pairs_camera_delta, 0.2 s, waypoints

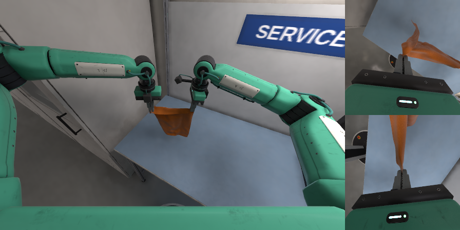R 100 -32 577, -9 69 72, 0 -72 70, 2. L -106 -31 578, 0 70 72, 100 0 1, 2. Base. Head 0 46. Camera 723, 0 -69 -72

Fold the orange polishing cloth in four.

R: position x=+0 y=+0 z=+0 rotation rx=+0.1 ry=-0.1 rz=+0.0 grip=-2 | L: position x=+0 y=+0 z=+0 rotation rx=+0.1 ry=+0.0 rz=+0.0 grip=-2 | base forward=+0 left=+0 turn_left=+0.0 | head pan=+0.1 tilt=+0.0
